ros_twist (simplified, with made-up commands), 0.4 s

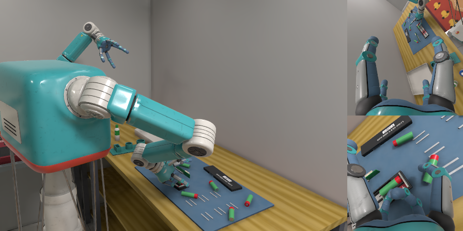R 396 -246 39, 68 -31 -67, -71 -4 -70, 67, tips 0 -98 106, 43 0 123, 0 -17 79, -43 0 123. L 459 297 507, 14 -81 -57, -97 0 -25, 126, tips 0 73 123, 73 0 123, 0 -73 123, -73 0 123. Camera -359 -981 619, 67 69 -27, 72 -69 1

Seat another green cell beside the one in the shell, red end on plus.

right_twist: {linear: {x: 0.002, y: 0.001, z: 0.025}, angular: {x: 0.00, y: 0.00, z: 0.00}}
right_gripper: {position: 0.067}
right_thumb: {thumb_x: 0.000, thumb_y: 0.000, thumb_z: 0.000}
right_index: {index_x: 0.000, index_y: 0.000, index_z: 0.000}
right_middle: {middle_x: 0.000, middle_y: 0.000, middle_z: 0.000}
right_ring: {ring_x: 0.003, ring_y: 0.000, ring_z: -0.001}
left_twist: {linear: {x: 0.000, y: 0.000, z: 0.000}, angular: {x: 0.00, y: 0.00, z: 0.00}}
left_gripper: {position: 0.126}
left_thumb: {thumb_x: 0.000, thumb_y: 0.000, thumb_z: 0.000}
left_index: {index_x: 0.000, index_y: 0.000, index_z: 0.000}
left_middle: {middle_x: 0.000, middle_y: 0.000, middle_z: 0.000}
left_ring: {ring_x: 0.000, ring_y: 0.000, ring_z: 0.000}
